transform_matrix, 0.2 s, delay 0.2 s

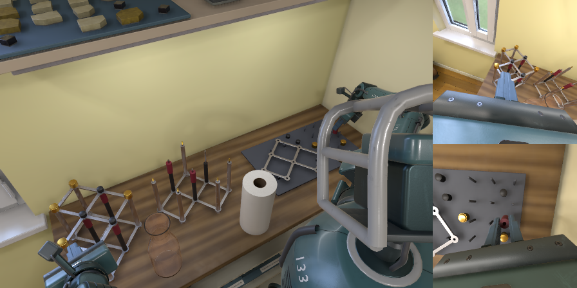R 207 -800 69, 28 -7 -96, -23 -97 0, 18. L 538 205 317, 82 -30 -49, -34 -94 1, 0. Base. Camera 123 308 906, 38 -62 -69, -85 -52 -1
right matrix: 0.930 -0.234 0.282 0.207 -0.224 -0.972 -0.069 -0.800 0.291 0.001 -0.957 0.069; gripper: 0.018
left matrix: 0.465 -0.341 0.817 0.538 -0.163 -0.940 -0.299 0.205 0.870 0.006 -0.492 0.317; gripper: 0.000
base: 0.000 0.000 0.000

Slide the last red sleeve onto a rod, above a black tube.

right matrix: 0.930 -0.234 0.283 0.250 -0.224 -0.972 -0.069 -0.736 0.291 0.001 -0.957 0.123; gripper: 0.009
left matrix: 0.465 -0.341 0.817 0.537 -0.163 -0.940 -0.299 0.205 0.870 0.006 -0.492 0.317
